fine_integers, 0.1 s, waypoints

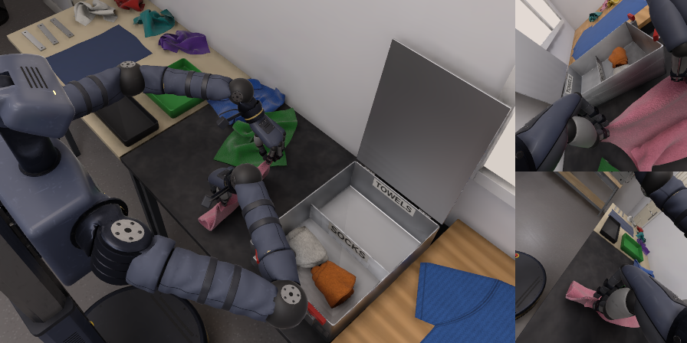R 391 -109 964, 0 0 -100, 9 100 0, 1, tips 14 36 125, 20 52 126, 3 52 126, -13 47 122, -28 49 109. L 585 -91 963, 1 0 -100, -16 99 0, 0, tips 15 -37 125, 21 -53 126, 5 -52 126, -12 -47 122, -28 -49 109. Base. Camera -37 -738 2062, 41 46 -79, 73 -68 -1
39090,-10946,96363,1436,31370,69,133,1353,3584,12549,2010,5217,12613,297,5218,12629,-1282,4734,12202,-2793,4943,10940,58521,-9075,96316,-2537,31260,-1,9,1463,-3739,12494,2083,-5301,12639,487,-5196,12599,-1248,-4717,12180,-2785,-4864,10944,0,0,0

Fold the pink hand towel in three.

38385,-10912,100411,1851,31337,-56,0,1945,7215,10848,1945,3256,11702,451,4274,12095,-1281,4821,12200,-2786,4939,10940,57786,-9646,100403,-2245,31348,6,0,1867,-7153,10821,1941,-3205,11718,487,-4209,12046,-1247,-4789,12177,-2765,-4959,10908,23,0,4
